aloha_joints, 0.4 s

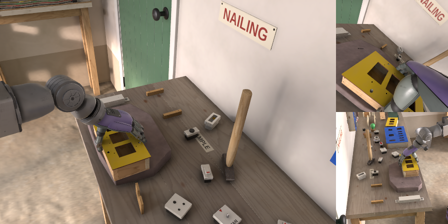R joints -14 83 82 -10 -47 17, 702 150 72, 0 0 -100, 100 2 0, 93, tips 16 -6 122, 21 108 116, 4 101 123, -13 110 117, -29 102 98. Torso joints 661. Base. Camera 564 -383 601, 37 69 -62, 89 -45 3
[-0.238, 1.450, 0.082, -0.176, -0.828, 0.297, 1.00, 0.016, -0.006, 0.122, 0.021, 0.108, 0.116, 0.004, 0.101, 0.123, -0.013, 0.110, 0.117, -0.029, 0.102, 0.098, 0.661, 0.000, 0.000, 0.000]

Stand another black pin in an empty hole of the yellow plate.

[-0.235, 1.450, 0.090, -0.176, -0.822, 0.295, 0.86, 0.014, 0.023, 0.123, 0.020, 0.093, 0.120, 0.004, 0.089, 0.124, -0.013, 0.107, 0.118, -0.028, 0.100, 0.100, 0.660, 0.000, 0.000, 0.000]
